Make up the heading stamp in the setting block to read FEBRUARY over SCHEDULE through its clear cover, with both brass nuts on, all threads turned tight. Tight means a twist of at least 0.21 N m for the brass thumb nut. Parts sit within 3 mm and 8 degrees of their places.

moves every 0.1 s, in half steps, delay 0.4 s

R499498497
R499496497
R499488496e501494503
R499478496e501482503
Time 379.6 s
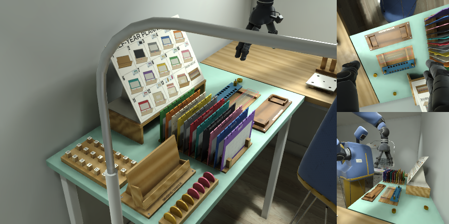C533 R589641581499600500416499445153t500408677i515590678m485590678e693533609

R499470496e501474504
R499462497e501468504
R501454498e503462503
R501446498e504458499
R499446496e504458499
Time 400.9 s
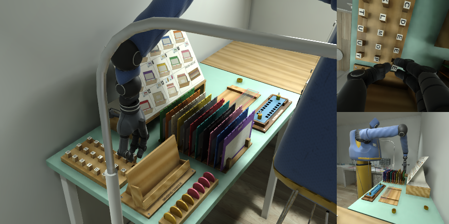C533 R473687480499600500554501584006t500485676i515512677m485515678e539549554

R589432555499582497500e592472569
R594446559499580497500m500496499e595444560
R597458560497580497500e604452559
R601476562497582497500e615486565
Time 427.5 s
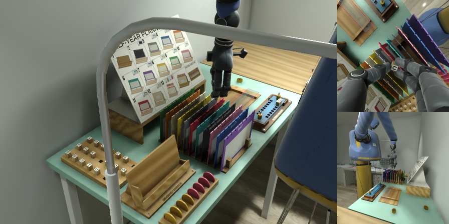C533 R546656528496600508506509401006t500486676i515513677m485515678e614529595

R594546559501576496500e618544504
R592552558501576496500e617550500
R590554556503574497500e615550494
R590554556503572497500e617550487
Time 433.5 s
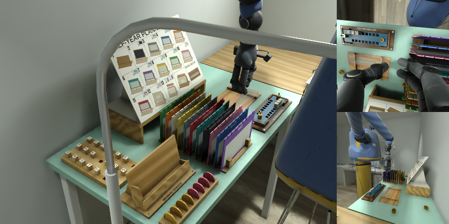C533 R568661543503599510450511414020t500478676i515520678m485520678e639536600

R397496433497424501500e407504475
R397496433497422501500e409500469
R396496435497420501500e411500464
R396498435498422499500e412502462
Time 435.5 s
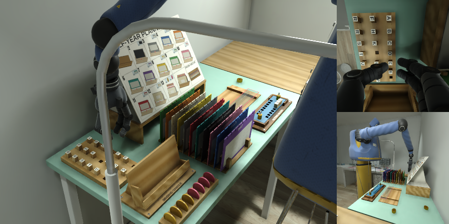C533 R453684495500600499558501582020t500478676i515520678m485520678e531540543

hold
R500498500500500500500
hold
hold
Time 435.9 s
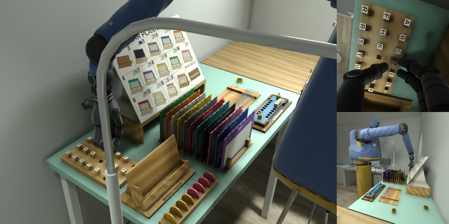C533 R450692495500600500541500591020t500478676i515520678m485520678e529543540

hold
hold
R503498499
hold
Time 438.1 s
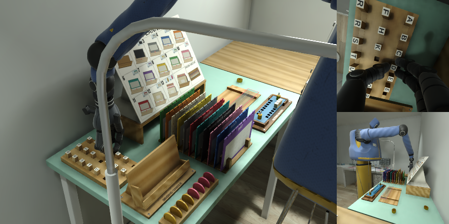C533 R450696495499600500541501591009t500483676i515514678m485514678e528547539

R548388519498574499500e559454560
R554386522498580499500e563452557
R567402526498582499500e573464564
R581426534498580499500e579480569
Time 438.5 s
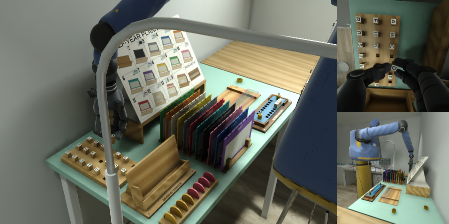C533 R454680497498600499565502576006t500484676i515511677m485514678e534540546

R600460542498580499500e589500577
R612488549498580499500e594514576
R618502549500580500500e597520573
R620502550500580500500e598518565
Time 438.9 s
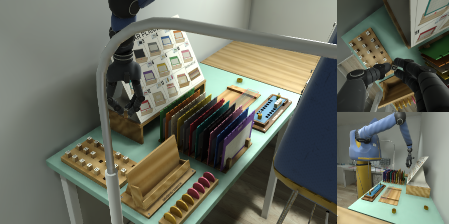C533 R470656504495600499598505518006t500484676i515512677m485514678e554528565

R619500547500580500500e600516559
R619500547500580500500e604514554
R617502548501580498500e600514547
R618502549501580498500e604512542
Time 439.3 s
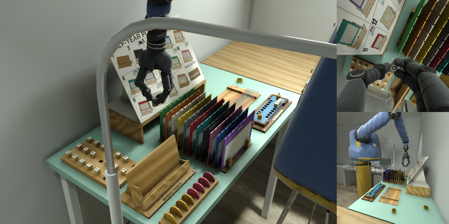C533 R492655514493600501593507464006t500484676i515512677m485514678e571530577

R618502549503580499500e607510539
R618500549503580499500e609510533
R618500549503580497500e608506526
R617502548503580497500e610500520
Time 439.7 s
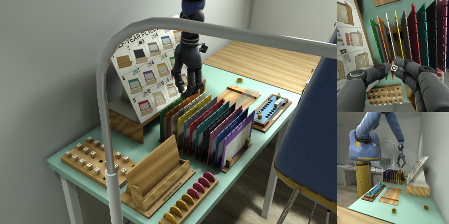C533 R522655528494600505548508413006t500484676i515512677m485514678e600533592

R617508548503582497500e608486513
R614516549501580496500e608492507
R610530548501580496500e612520508
R609544546503582497500e612542508
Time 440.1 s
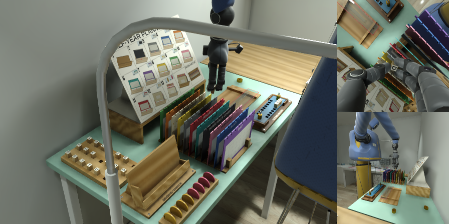C533 R548656540498600509488509401006t500484676i515512677m485514678e625534598

R605552544503580497500m500495498e612548502
R603558545501580496500e615548494
R601558543501578496500
R600556540501576496500
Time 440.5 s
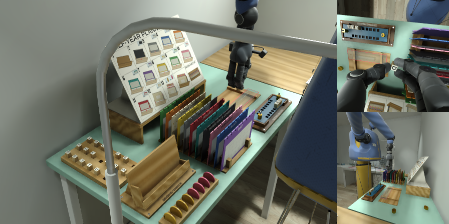C533 R570661550504600509438509422006t500484676i515512677m485514678e643534599

R591550537501570496500
R581548534501564496500
R561544526501554496500
R539540516501544496500
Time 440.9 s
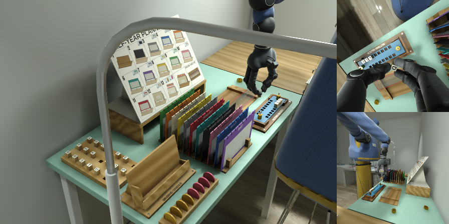C533 R594675560510599505405511472006t500484676i515512677m485514678e669544599

R518532509503532499500
R506526500503520499500
R501512498500510500500
R501500498500502500500
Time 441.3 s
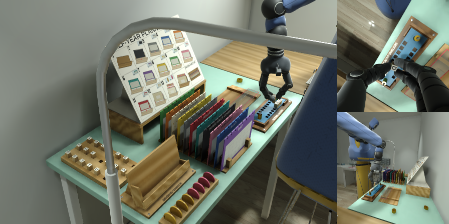C533 R610686567514599499403514518006t500484676i515512677m485514678e689553594

hold
hold
hold
hold
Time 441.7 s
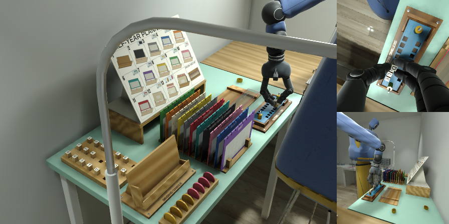C533 R611691568514599497406514531006t500484676i515512677m485514678e691556593

hold
R497496497
hold
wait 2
R499504496
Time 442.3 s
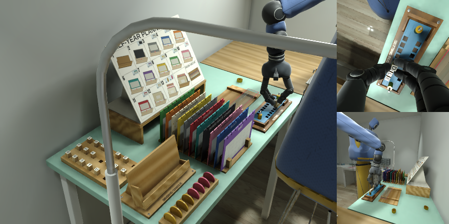C533 R611691568514599498406514531006t500484676i515512677m485514678e691556593

R499510496
R499510497502500501500
R499506497
R501506496
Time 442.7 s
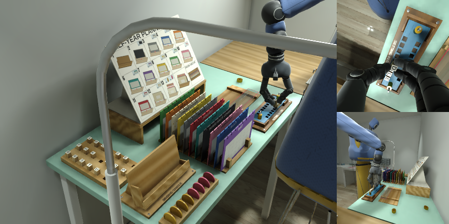C533 R611691568514599498406514531006t500484676i515512677m485514678e690556594

R501506496
R501506498
R501504498
hold
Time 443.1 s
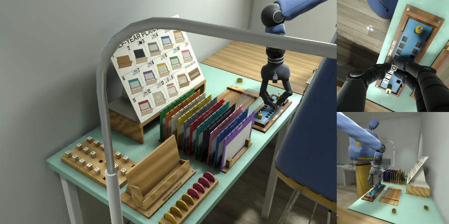C533 R611694568514599498406514531006t500484676i515512677m485514678e689557594

hold
hold
hold
hold
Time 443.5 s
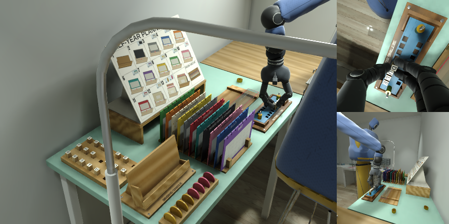C533 R611695568514599498406514531006t500484676i515512677m485514678e689558594

hold
R501498496
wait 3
Rt500501500m500497499
Rt500501500i500499500m500499500
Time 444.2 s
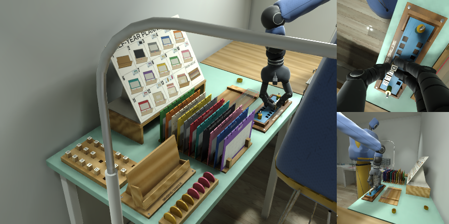C533 R611695568514599498406514531006t500484676i515512677m485514678e689558594

Rt500499500i500502500m500502500
Rt500497500i500504500m500503500
Rm500503500
hold
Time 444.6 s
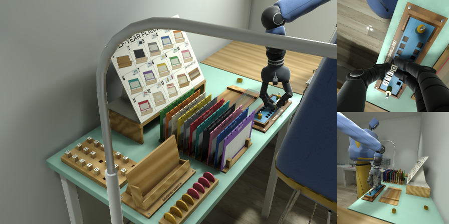C533 R611695568514599498406514531006t500484676i515511677m485514678e689558594

Ri500503501m500502500
Rt500499500i500503501m500502500
R499486497t500497500i500505501m500503500
R499468497
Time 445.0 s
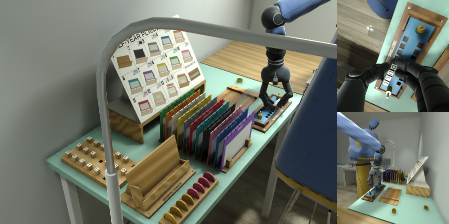C533 R611695568514599498406514531013t500481676i515515677m485517678e689558594

R487454489500488500500e500482500
R465448474500466500500m500501500e466476511
R439442463500444500500e433470521
R423436453499428502500e416466521
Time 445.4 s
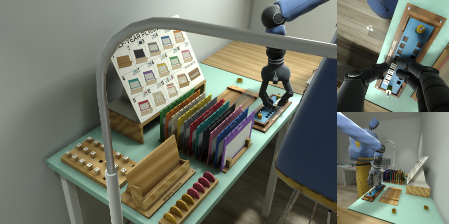C533 R611694568514599498406514531017t500479676i515518678m485519678e690558594

R415430448499420502500e408462520
R413430445499416502500e403460516
R413434445499416502500e407460511
R413438445497416501500e409458505
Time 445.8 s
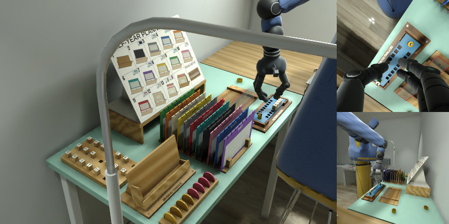C533 R599680561512599504401512492020t500478676i515520678m485520678e677550597

R411448445497416501500e408462501
R403460444497418503500e405470498
R400474441496418501500e401482496
R398486440496416501500e401492492
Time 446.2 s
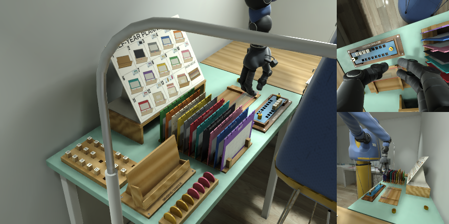C533 R582667551507599509421511440020t500478676i515520678m485520678e659543600

R398496440497416501500e404496489
R398496440497416501500e402498482
R395496437497418501500e407500481
R397496437496418501500e408502473
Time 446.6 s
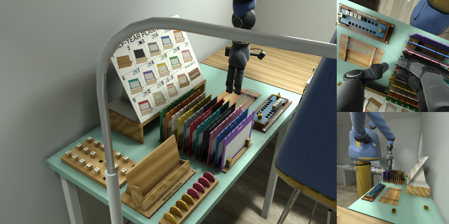C533 R557659537500600509482509402020t500478676i515520678m485520678e627534598

R396496439496416499500e412502473
R395496439497416501500e413502469
R395498439497416501500e410500461
R395500439498416499500e409498457
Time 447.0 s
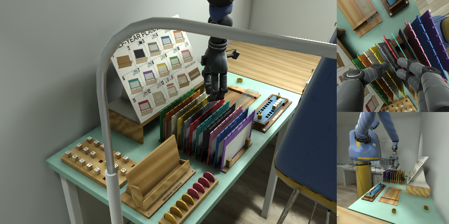C533 R536659525496600507538508408020t500478676i515520678m485520678e608533594

R395504439500416500500e409502452
R396508439500416500500e407506445
R403524444500416500500e410512442
R412546449500416500500e415520442
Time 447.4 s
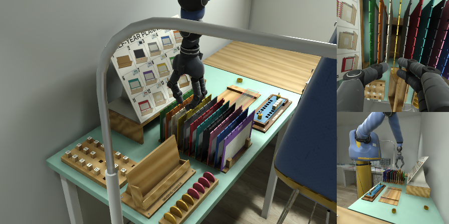C533 R513659512495600502586505450020t500478676i515520678m485520678e585532586

R420562452500418500500e416530438
R423574455502418501500e417534434
R428576459502420501500
R435570462502428501500
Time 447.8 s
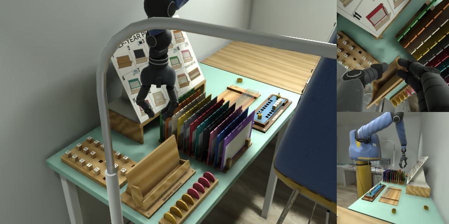C533 R488665497498600499598503521020t500478676i515520678m485520678e557533569

R446560468501438503500
R460550475501450503500
R474538484501464503500
R488528493501476503500
